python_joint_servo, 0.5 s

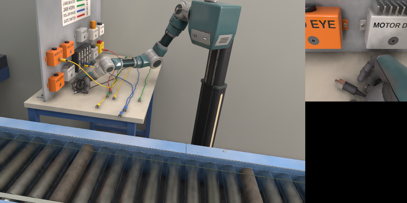R joints 13 24 -7 82 -3 -53 86, 626 -330 848, 48 26 -84, 46 -89 -1, 21, tips 17 22 107, 17 72 108, 7 44 74, -10 40 66, -21 39 60. Torso joints 804. Base. Camera 1139 989 1486, -56 -71 -43, -81 58 9
arm.servo_j([0.231, 0.414, -0.122, 1.437, -0.051, -0.924, 1.501])
arm.gripper.move(0.021)
arm.move_thumb(0.017, 0.022, 0.107)
arm.move_index(0.017, 0.072, 0.108)
arm.move_middle(0.007, 0.044, 0.074)
arm.move_ring(-0.010, 0.040, 0.066)
arm.move_little(-0.021, 0.039, 0.060)
torso.move(0.804)
base.move(0.000, 0.000, 0.000)

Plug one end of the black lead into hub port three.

arm.servo_j([0.266, 0.367, -0.108, 1.443, -0.134, -1.008, 1.558])
arm.gripper.move(0.000)
arm.move_thumb(0.019, 0.043, 0.099)
arm.move_index(0.021, 0.052, 0.099)
arm.move_middle(0.007, 0.044, 0.071)
arm.move_ring(-0.010, 0.040, 0.063)
arm.move_little(-0.020, 0.039, 0.057)
